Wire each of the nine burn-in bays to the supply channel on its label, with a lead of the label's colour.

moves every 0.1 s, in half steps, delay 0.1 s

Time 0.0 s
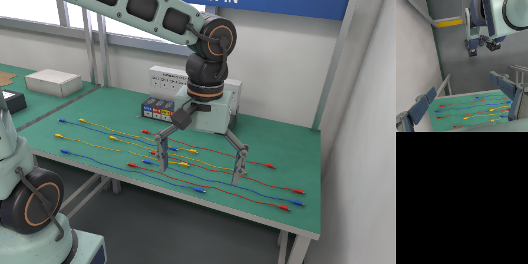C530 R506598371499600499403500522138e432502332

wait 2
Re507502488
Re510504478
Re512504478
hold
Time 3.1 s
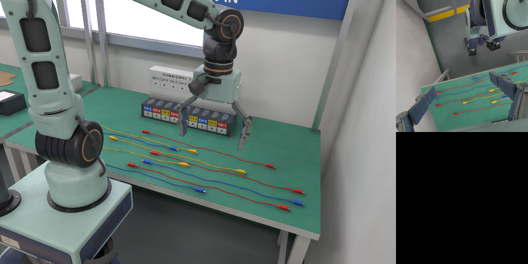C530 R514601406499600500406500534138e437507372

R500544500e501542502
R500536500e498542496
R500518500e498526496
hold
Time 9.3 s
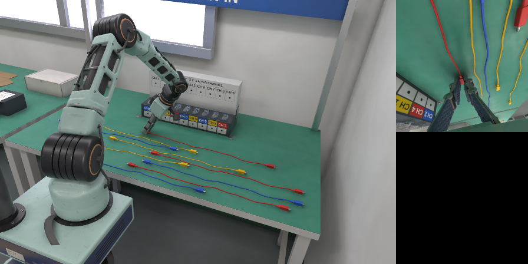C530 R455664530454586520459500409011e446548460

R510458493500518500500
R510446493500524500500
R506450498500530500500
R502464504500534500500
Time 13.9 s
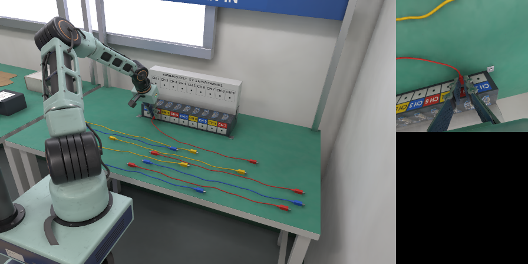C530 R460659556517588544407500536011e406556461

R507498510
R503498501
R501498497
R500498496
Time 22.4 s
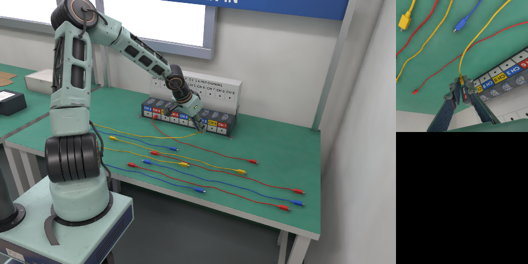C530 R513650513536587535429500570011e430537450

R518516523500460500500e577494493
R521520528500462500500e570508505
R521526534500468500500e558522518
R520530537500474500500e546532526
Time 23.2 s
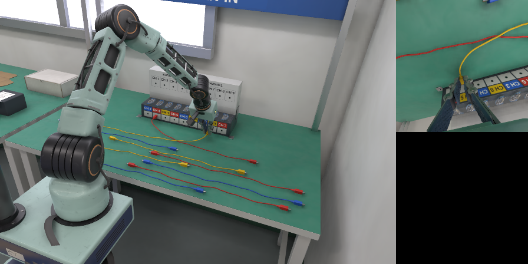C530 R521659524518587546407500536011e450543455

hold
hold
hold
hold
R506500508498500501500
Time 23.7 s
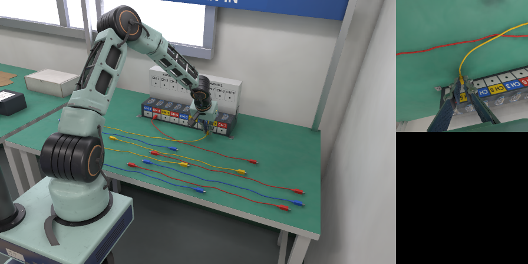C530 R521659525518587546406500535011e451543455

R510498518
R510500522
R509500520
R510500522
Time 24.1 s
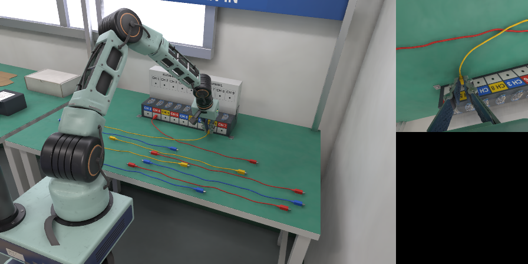C530 R522659528517587546406500535011e451546458

R510500522
R509498526
R511500530
R510500528
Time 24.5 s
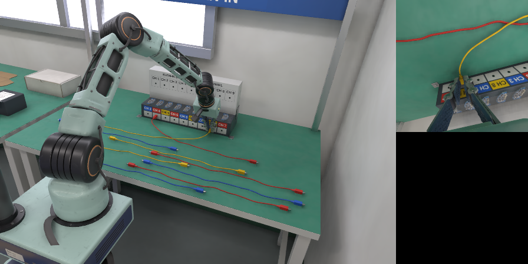C530 R524659531516588544406500535011e451549460

R506498519
R502498510
R500498500
R499498498
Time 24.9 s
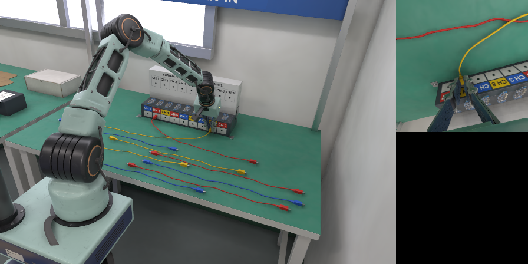C530 R524659532517588545406500535011e451548460

R498498496
hold
hold
R498498496500500500515
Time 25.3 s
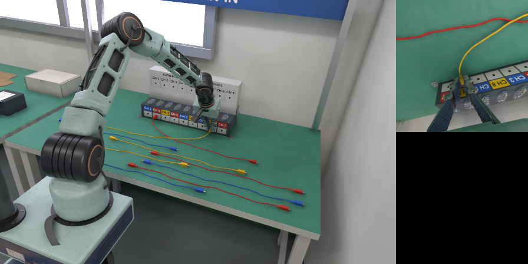C530 R524659532517587546406500535011e451548459

hold
hold
hold
hold
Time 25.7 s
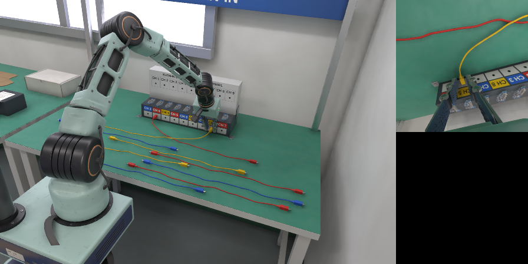C530 R524659531517587546406500535026e451547459

hold
R499494498
R497482493500504500500
R489470485500510500500e469480489
R480462478500520500500e452474486
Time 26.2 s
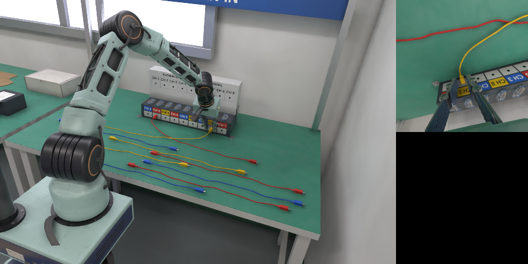C530 R523657530518587545407500537026e448545457

R474466474500528500500e441474484
R467474475500534500500e430482489
R464484476500536500500e422492497
R462488477500538500500
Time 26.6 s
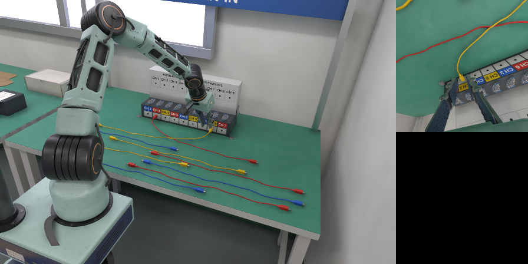C530 R517650525528587541417500556026e434541455

R461490475498538501500
R464492476498538501500
R464494476500538500500
R464498478500538500500
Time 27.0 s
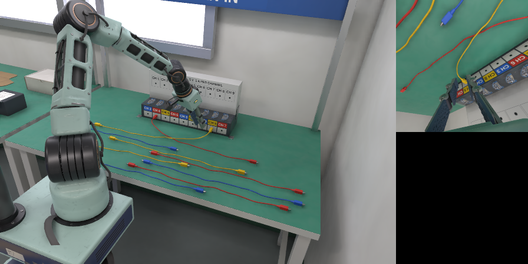C530 R509647519538587531437500577026e416544455

R464502476500538500500
R466508478499538498500e418560512
R466510476497538499500e422566512
R464508478498538501500e434562509
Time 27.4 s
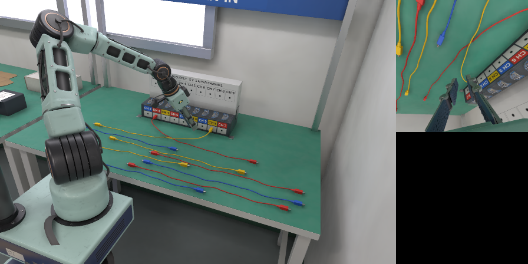C530 R501648514546587520461500592026e398555457

R466508478500538500500e443560505
R466510478500538500500
R466510476500538500500
R468508477500538500500
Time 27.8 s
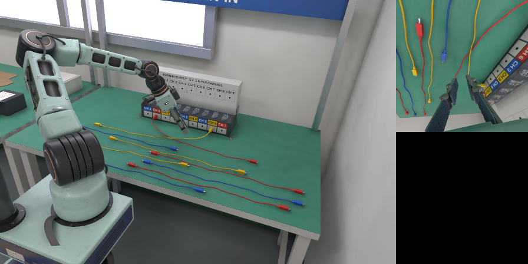C530 R493649509550587506489500599026e387567457

R468510477500538500500
R466510478498538501500
R469508479498536501500
R472508480500534500500
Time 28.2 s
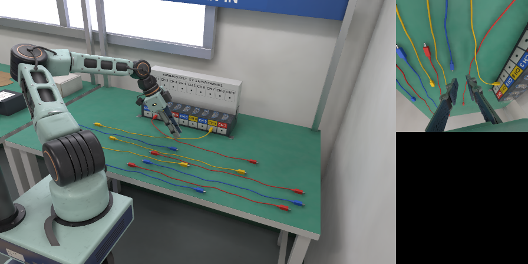C530 R486651504550586492517500599026e382576458

R478506484500526500500e491528504
R484504489500518500500
R493504494498510501500
hold
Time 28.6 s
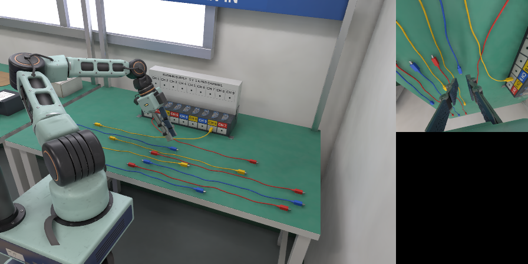C530 R482652501548586483534499594026e381580458

R499500498
R499500498500500500500
R500500500
hold
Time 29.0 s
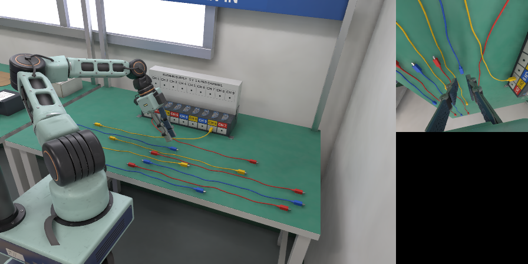C530 R482652501547586482535500594026e381580458

hold
R500506500
R503516501
R504528500
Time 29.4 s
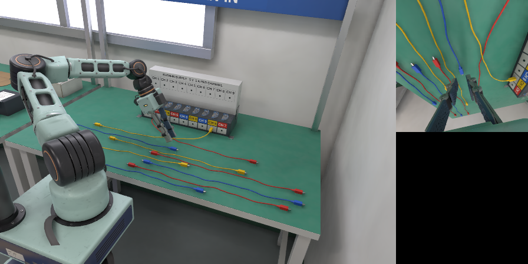C530 R482654501547586482535500594026e381581459

R506534499
R504534500
R503530501
R500524500
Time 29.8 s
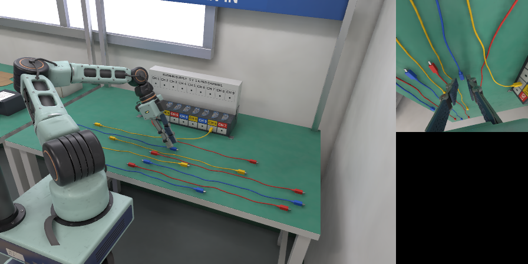C530 R483661501547586482535500594026e382584460

R500518500
R500510500
hold
hold
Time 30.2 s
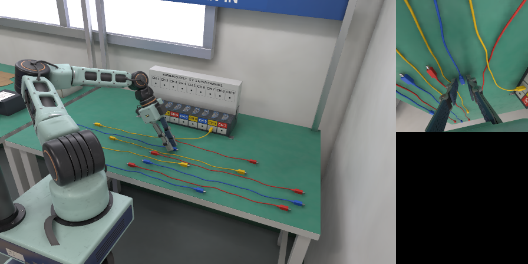C530 R483663501548586482535500594026e382585461

R500500500501500502474
hold
hold
hold
hold
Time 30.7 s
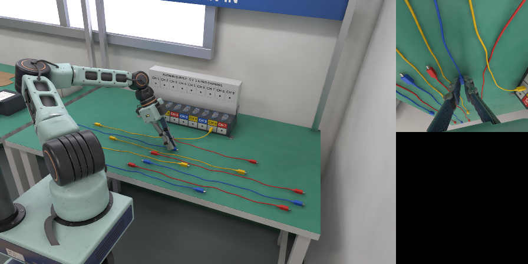C530 R483663501547587483535500594011e382585461

hold
hold
hold
R496488502500496500500
R492474501500490500500e486492487
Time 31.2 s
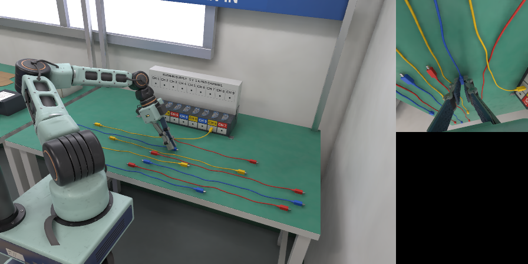C530 R483663501547587483534500594011e382584460

R488456503500482500500e482476477
R487446506499474498500
R491450515499468498500
R496466521500464500500
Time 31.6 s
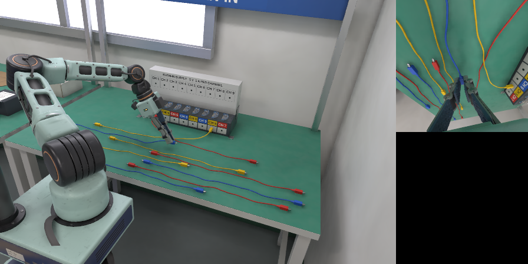C530 R480653502549586491519500598011e378577454

R500476526500462500500
R503482527500462500500
R504484529500462500500
R503486527502462499500
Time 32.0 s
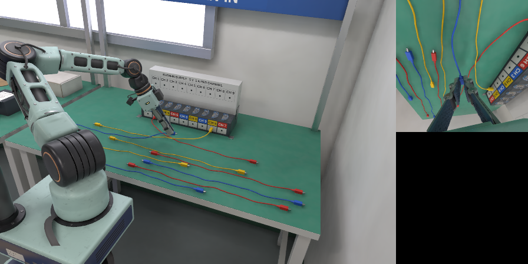C530 R481648508550587504491500600011e380566451

R503488527502462499500e519454488
R503492527500462500500e524454490
R504496529500464500500e534452494
R506502528500462500500e545448494
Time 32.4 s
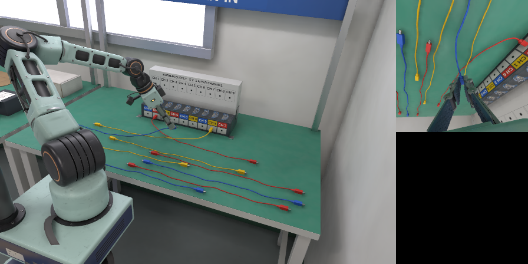C530 R481646514547586519463500593011e385556448

R506508528500462500500e552448495
R506512528500462500500e562448497
R504514529501462502500e569448498
R504514529503462501500
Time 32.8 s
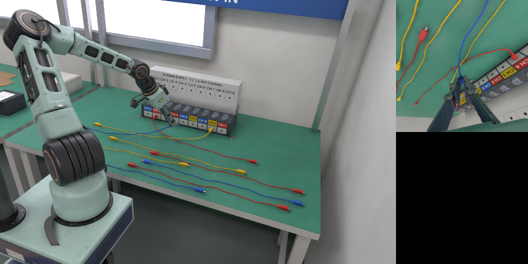C530 R483649520540587530438501579011e398545448

R506512528502462499500
R506512530500462500500
R510516533500462500500
R513520536500464500500
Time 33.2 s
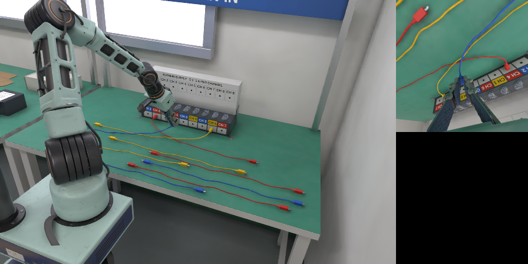C530 R484652527530587540419501558011e416538449

R517524539500468500500
R517528540501474502500e562516528
R515524530501482502500e543518525
R511518521500486500500
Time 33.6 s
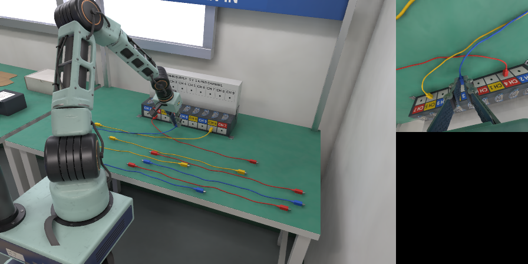C530 R487658535520587546408500540011e429540454

R506510513
hold
hold
hold
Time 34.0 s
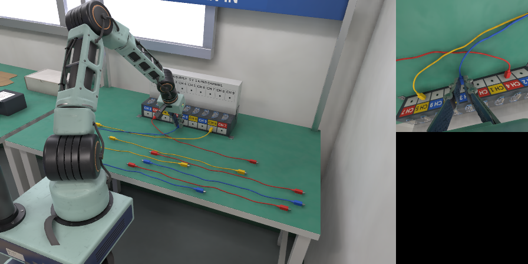C530 R488659537518587546406500535011e431541455

hold
hold
R501500497
hold
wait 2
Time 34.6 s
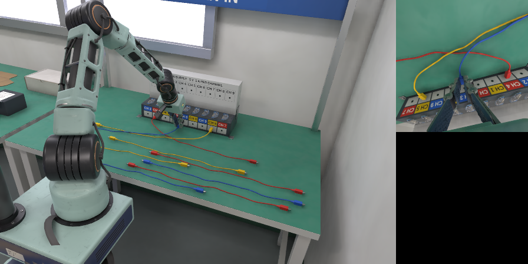C530 R489659537518587546407500535011e431541455

R506500508500498500500
R512500517
R513500520
R510500522
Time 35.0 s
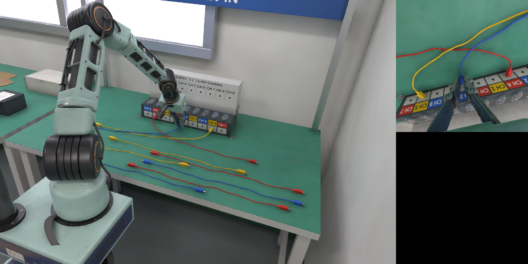C530 R491660540517587546406500535011e432543457

R508498523
R508500523
R510498528
R513500529
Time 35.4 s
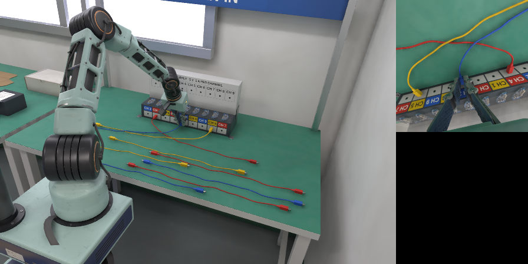C530 R492659543516588545406500534011e432546460

R510500524
hold
R505500511
R503500501
